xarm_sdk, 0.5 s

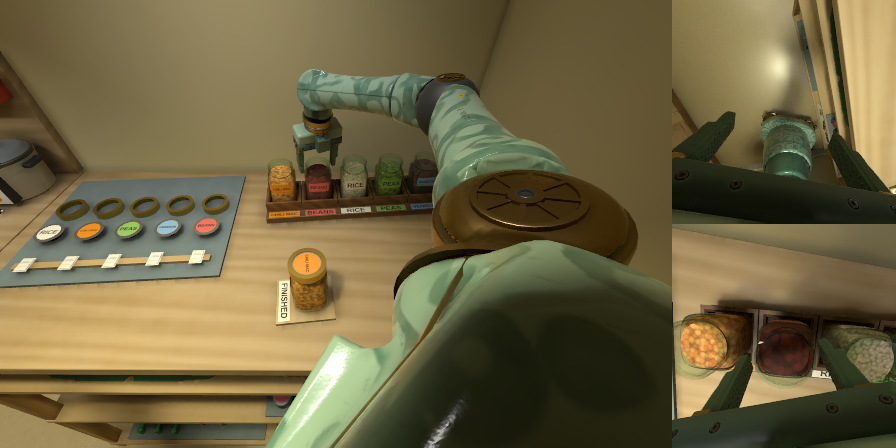R 474 -624 140, 14 -12 -98, -59 -81 1, 77. L 570 149 186, -3 0 -100, 0 -100 0, 110. Base. Head -59 45. Camera 87 -70 580, 36 -61 -70, -86 -51 0
right.set_servo_cartesian([474.1, -624.0, 140.0, 179.3, -10.9, -36.2])
right.set_gripper_position(598)
left.set_servo_cartesian([569.6, 149.1, 186.1, -179.8, 1.8, 0.0])
left.set_gripper_position(850)
base.move(0.0, 0.0, 0.0)
head.move(-59.3, 44.7)

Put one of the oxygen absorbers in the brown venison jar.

right.set_servo_cartesian([474.1, -623.0, 156.2, 179.4, -9.9, -36.2])
right.set_gripper_position(607)
left.set_servo_cartesian([569.9, 149.1, 185.9, -179.8, 1.9, 0.0])
